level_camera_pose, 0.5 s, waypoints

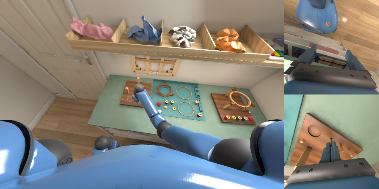R -45 764 433, -10 99 14, -80 0 -60, 7. L -212 788 60, 0 100 0, -100 0 0, 94. Base. Camera 1665, 0 84 55, 100 0 0
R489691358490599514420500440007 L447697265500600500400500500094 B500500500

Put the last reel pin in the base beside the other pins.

R489694358490599514420500440000
